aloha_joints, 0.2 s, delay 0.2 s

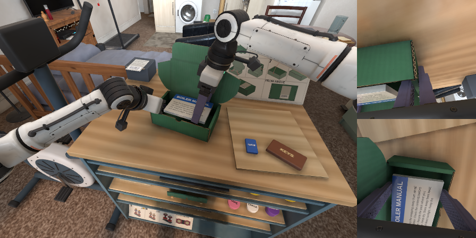R joints 93 13 -85 63 93 -87 -20, 576 -34 77, 6 16 -99, -94 34 0, 104. L joints 56 36 -59 102 38 -66 38, 631 117 31, 68 -25 -69, 34 94 0, 9. Torso joints 277. Base. Head 5 44. Camera 151 7 431, 72 6 -69, 9 -100 0
[0.986, 0.633, -1.030, 1.774, 0.664, -1.146, 0.660, 0.07, 1.618, 0.229, -1.480, 1.107, 1.625, -1.522, -0.340, 0.82, 0.277, 0.000, 0.000, 0.000, 0.089, 0.766]

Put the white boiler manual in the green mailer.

[0.985, 0.632, -1.032, 1.770, 0.671, -1.144, 0.654, 0.06, 1.606, 0.232, -1.481, 1.109, 1.619, -1.512, -0.344, 0.67, 0.277, 0.000, 0.000, 0.000, 0.088, 0.765]
